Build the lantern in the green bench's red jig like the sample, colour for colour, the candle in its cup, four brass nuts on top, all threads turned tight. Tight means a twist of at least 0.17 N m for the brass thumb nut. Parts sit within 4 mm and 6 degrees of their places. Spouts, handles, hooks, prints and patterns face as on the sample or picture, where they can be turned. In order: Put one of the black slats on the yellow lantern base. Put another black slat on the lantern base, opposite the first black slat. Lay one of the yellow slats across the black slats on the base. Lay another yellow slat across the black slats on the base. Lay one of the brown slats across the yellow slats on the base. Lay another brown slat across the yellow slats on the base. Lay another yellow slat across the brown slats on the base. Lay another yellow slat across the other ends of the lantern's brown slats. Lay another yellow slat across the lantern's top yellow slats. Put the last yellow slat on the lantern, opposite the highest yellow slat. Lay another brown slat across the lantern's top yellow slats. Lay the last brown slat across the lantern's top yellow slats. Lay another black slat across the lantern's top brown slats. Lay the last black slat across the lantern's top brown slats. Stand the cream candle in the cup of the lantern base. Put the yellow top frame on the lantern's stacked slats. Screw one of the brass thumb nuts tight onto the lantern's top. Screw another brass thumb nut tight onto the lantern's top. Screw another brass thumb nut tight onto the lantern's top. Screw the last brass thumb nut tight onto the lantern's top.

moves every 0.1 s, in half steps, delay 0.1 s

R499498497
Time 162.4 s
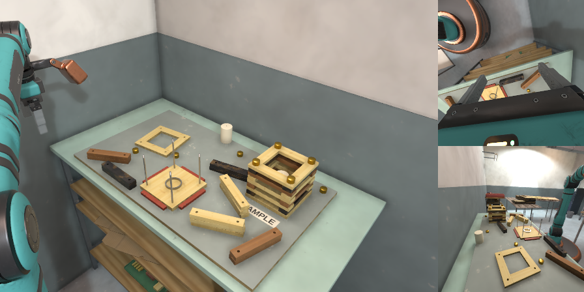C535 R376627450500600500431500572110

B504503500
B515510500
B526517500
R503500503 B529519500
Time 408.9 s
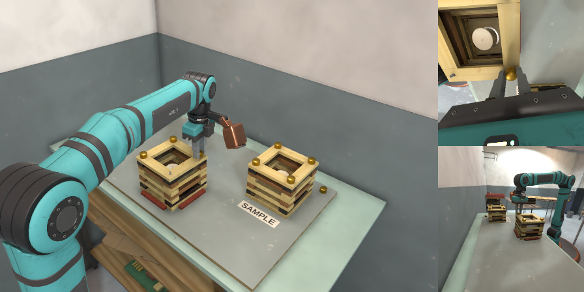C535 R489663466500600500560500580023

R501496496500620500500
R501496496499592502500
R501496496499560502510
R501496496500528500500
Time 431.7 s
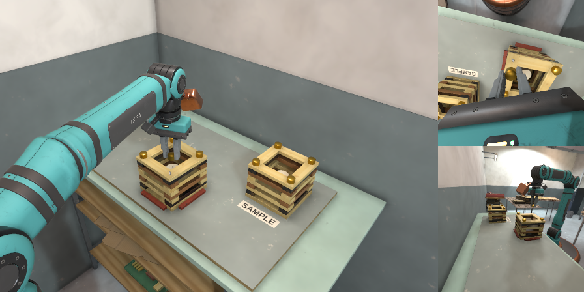C535 R470649443501600500403500526023

R496506499500500500500
hold
hold
hold
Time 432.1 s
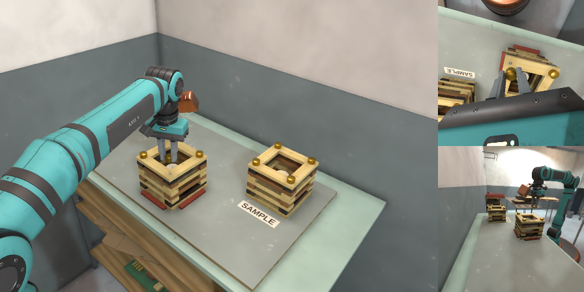C535 R469651443500600500403500525023

hold
hold
hold
R501498496
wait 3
R499508496
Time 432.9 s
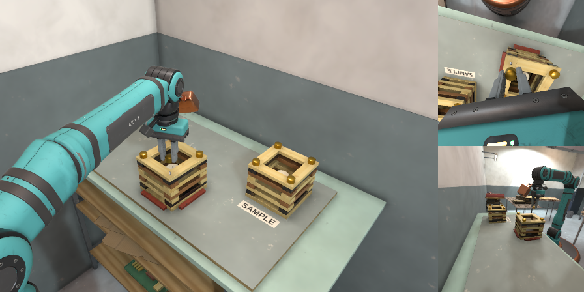C535 R469651443500600500403500525023

R499522496
R499536496
R499544496
R499538496
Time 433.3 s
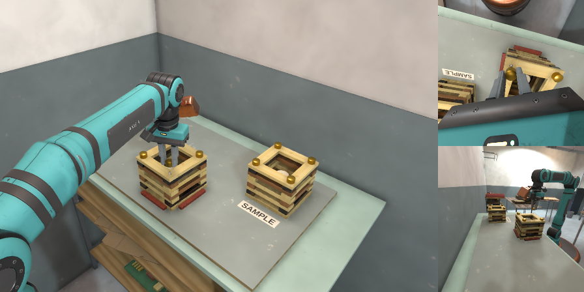C535 R469655442500600500403500525023

R499526497
R499516497
R498512499
R501510498
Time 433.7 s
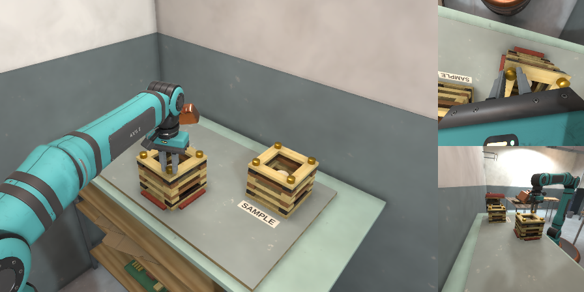C535 R469661442500600500403500525023

R501512498
hold
hold
R500506500
R499502502
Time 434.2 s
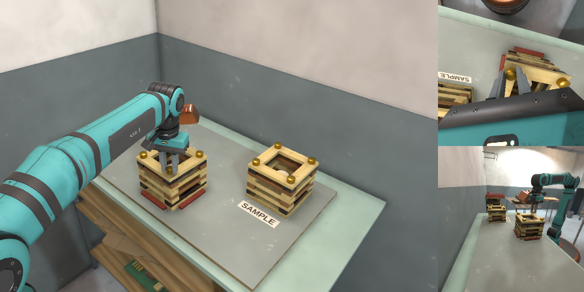C535 R469661442500600501403500525023

R497500501
hold
hold
hold
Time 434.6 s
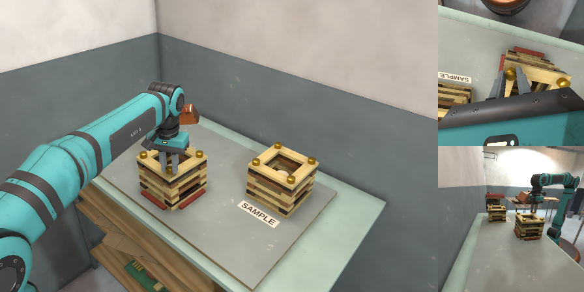C535 R469661443500600500403500525023

R499500497
R499504497
R501506498
R501504498
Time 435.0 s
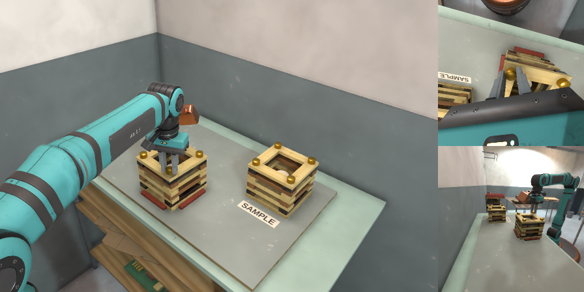C535 R469662442500600500403500525023

hold
R499500497
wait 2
R499500497500532500500
R499500497500564500500
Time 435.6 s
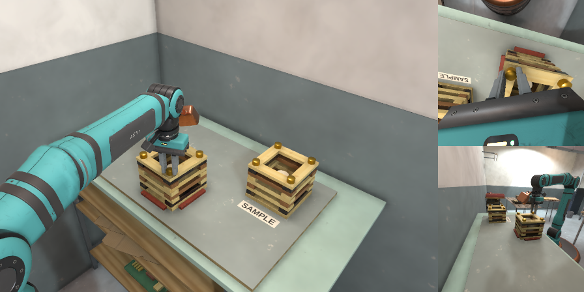C535 R469662442500600500403500526023

R499500497500596500500
R499500497500610500500
R499500497500618500500
R499500497500618500500
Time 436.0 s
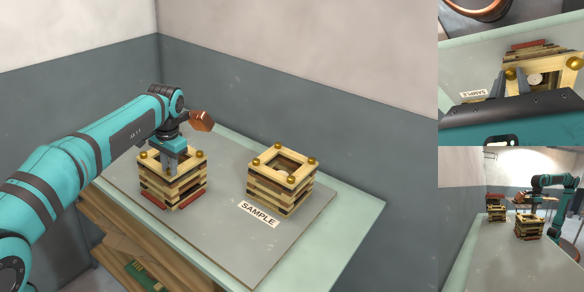C535 R469662442500600500428500569023

R499500497500620500500
R499500497500620500500
R499500497500620500500
R499500497500620500500
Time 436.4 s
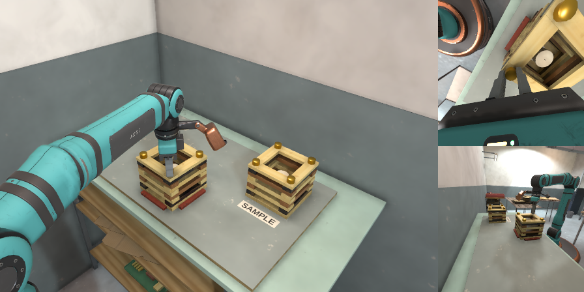C535 R469662443500600500504500600023

R499500497500620500500
R499500497500620500500
R499500497500620500500
R499500497500614500500
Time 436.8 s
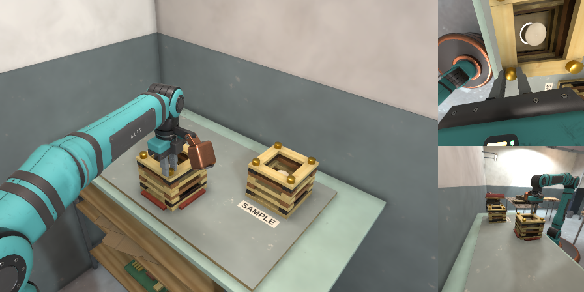C535 R469662443500600500565500576023

R499500497500588500500
R499500497500556500510
R499500497500528500500
hold
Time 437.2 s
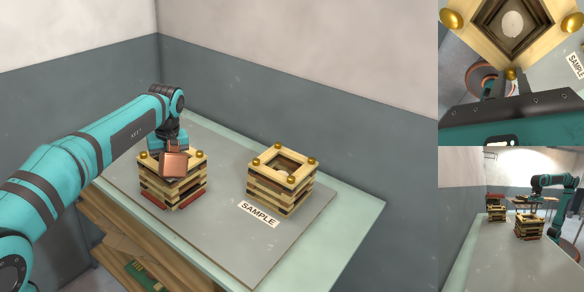C535 R469662443500600500596500528028

hold
R499498497500494500500
R499498497500464500500
R499498497500430500500
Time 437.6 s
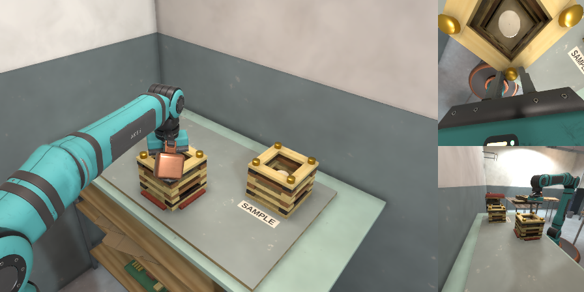C535 R469663443500600500597500524033

R501496498500398500500
R501496498500382500500
R501498498500372500500
R499498497502370501500
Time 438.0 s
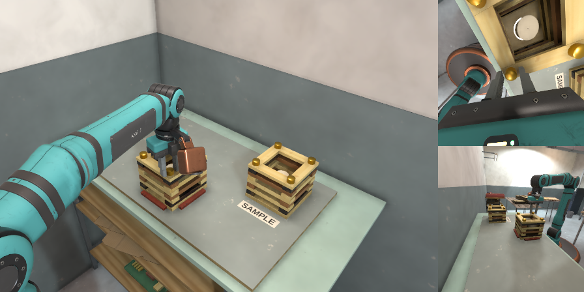C535 R469662443500600499569501572033

R499498497502370501500
R499498497503370499500
R499498497503370499500
R499498497501368498500
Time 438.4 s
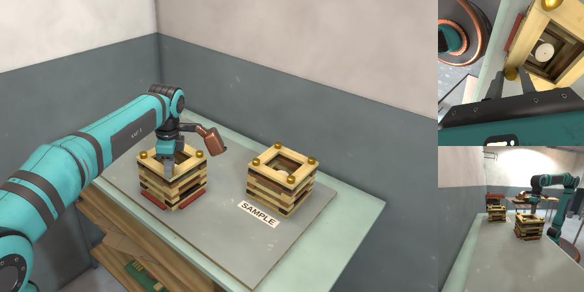C535 R469663443500600499494500600033

R499498497500368500500
R501498498500370500500
R501498498502370501500
R501496498502370501500
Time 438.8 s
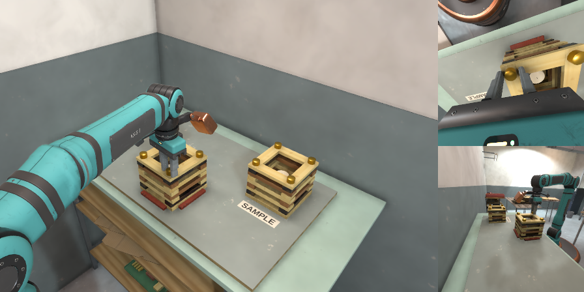C535 R469663443500600500416501554033

R499496497500370500500
R499498497500370500500
R499498497499370502500
R499498497499370502500
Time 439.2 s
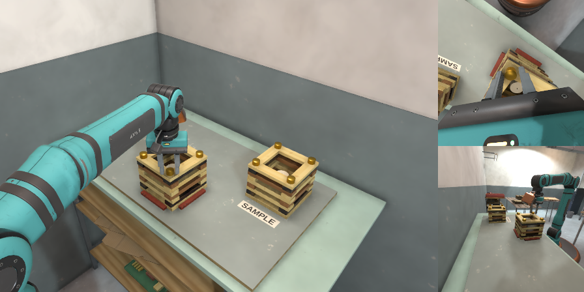C535 R469662443501600500401501484033

R501498498499370502500
R501498498500370500500
R501498498500368500500
R499498497500368500500
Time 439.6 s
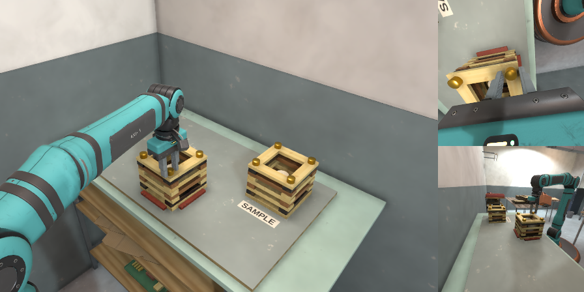C535 R469662443500600500445500416033

R499498497499370502500
R499498497499372502500
R499498497500382500500
R499498497500398500500
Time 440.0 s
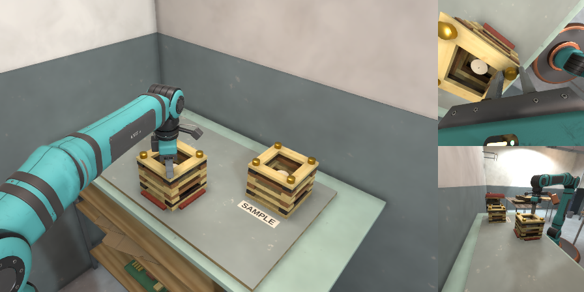C535 R469662442500600500525500403033

R499498497498434499500
hold
R500498500
R500498500500500500467
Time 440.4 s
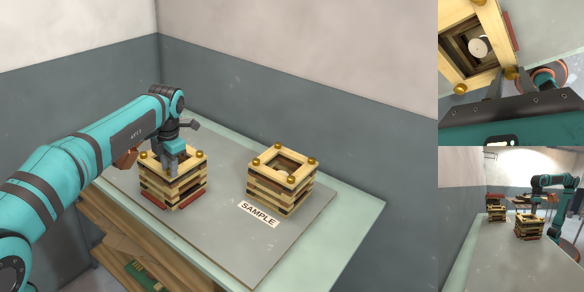C535 R469663442500600500567500426033

hold
R499498497
hold
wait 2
R499498497500534500500
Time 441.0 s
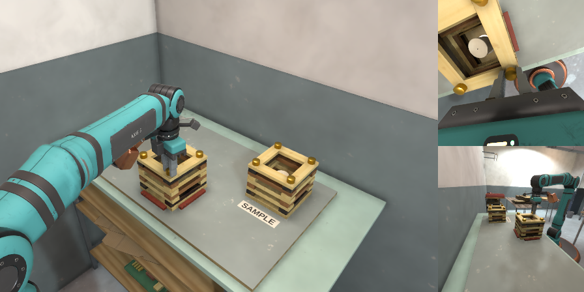C535 R469663443500600500567500426023

R499498497500568500500
R499498497500600500500
R499498497500614500500
R499498497500622500500
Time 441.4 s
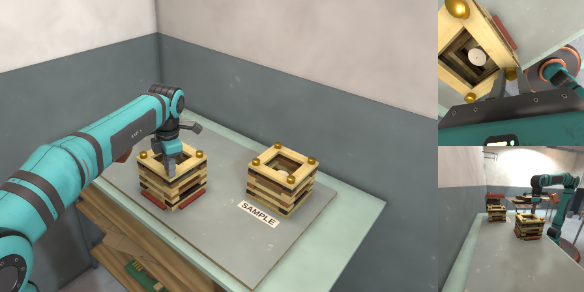C535 R469663443500600500537500407023

R499498497501626498500
R499498497501626498500
R499498497501626498500
R499498497501626498500
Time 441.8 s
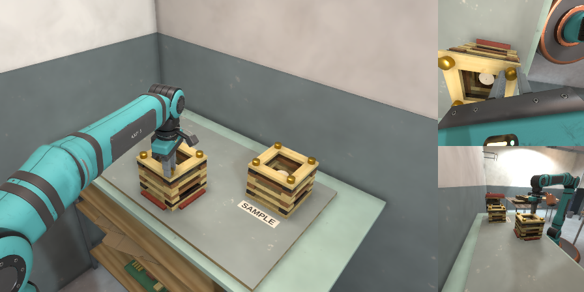C535 R469663443499600500460500408023

R499498497501626498500
R499496497500624500500
R499496497500624500500
R499496497498626499500
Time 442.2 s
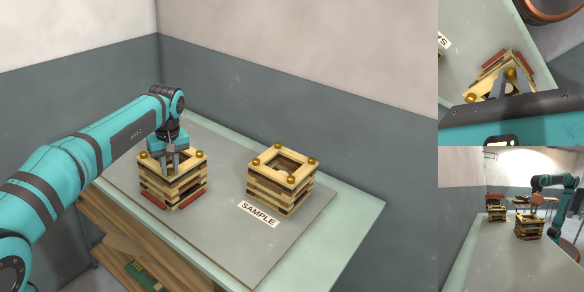C535 R469663443500600500406500465023

R499496497498626499500
R499496497498626499500
R499496497498626499500
R499496497498626499500
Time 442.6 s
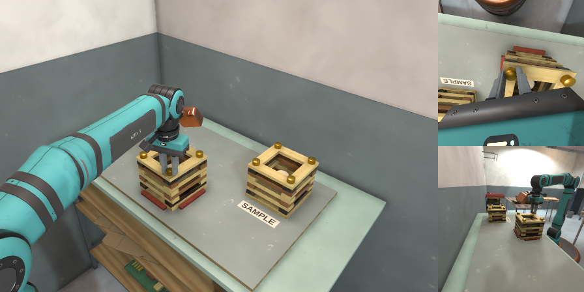C535 R469663443500600501409500543023

R499496497498624499500
R499496497498624499500
R499496497500626500500
R499496497500626500500
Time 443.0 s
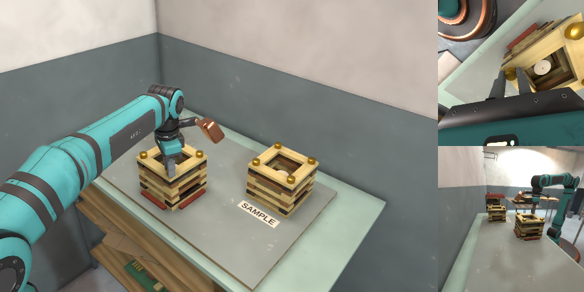C535 R469663443500600500467500594023

R499496497499626502500
R499496497499626502500
R499496497499626502500
R499496497499624502500
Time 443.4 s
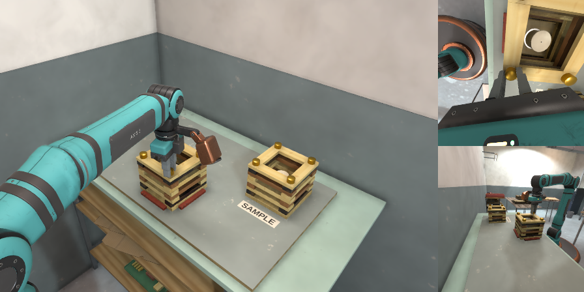C535 R469663443501600500546500589023

R499496497499620502500
R499496497500592500500
R499496497500560500510
hold
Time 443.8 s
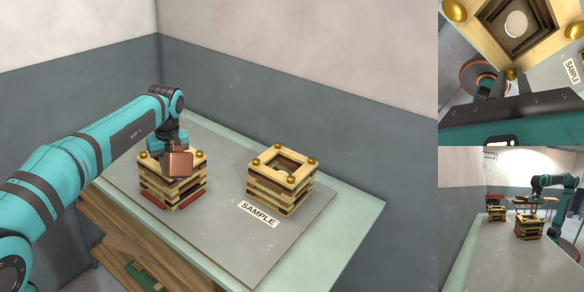C535 R469663443500600500594500535023

R499496497500510500500
hold
R501498498500494500500
R501498498500464500500
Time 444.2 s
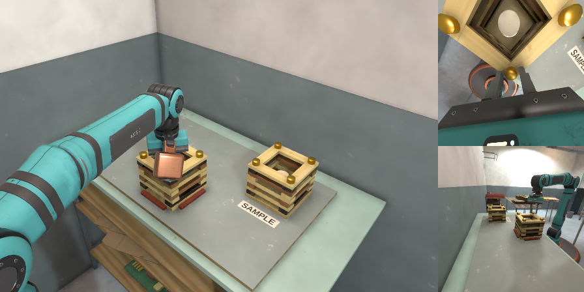C535 R469662443500600500597500523033

R499498497500430500500
R499498497500398500500
R499498497500380500500
R499498497500372500500
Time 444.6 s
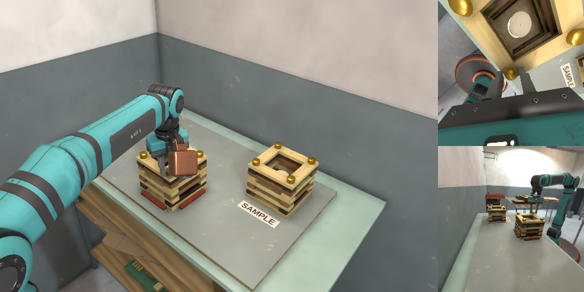C535 R469662442500600500582500557033

R499498497500370500500
R499498497500370500500
R501498498502370501500
R500498500502370501500
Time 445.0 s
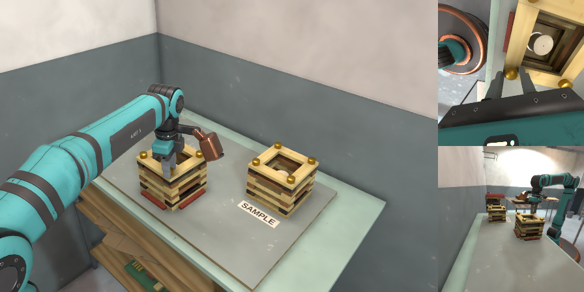C535 R469662442500600499504501600033

R499498497502370501500
R499498497500368500500
R499498497500368500500
R501498498502370501500
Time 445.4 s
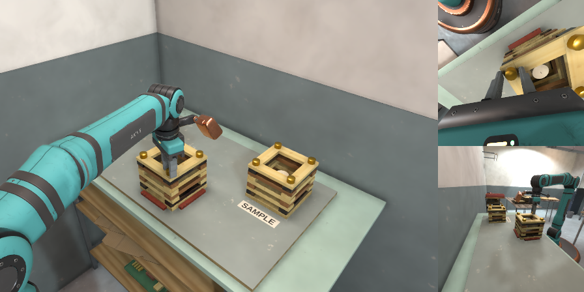C535 R469663442500600500436500577033

R499498497502370501500
R499496497502370501500
R499498497500370500500
R501498498500370500500
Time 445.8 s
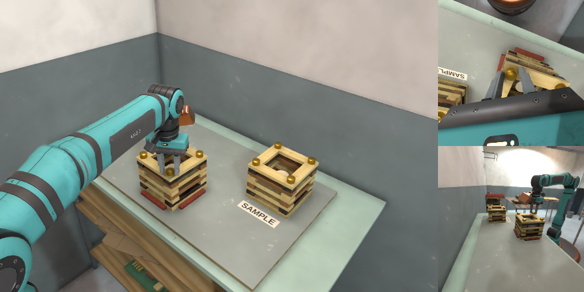C535 R469663442500600500400500505033

R501498498500370500500
R499498497499370502500
R499498497499370502500
R498498499499370502500
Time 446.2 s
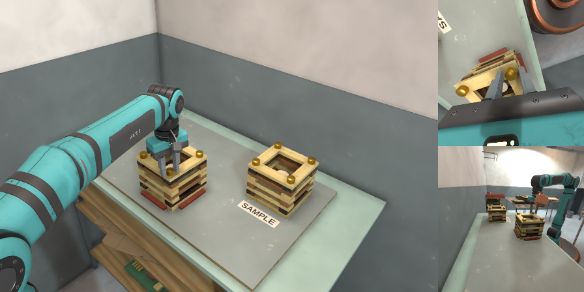C535 R469663442500600500437500422033

R500498500500368500500
R501498498500368500500
R499498497500372500500
R499496497500382500500
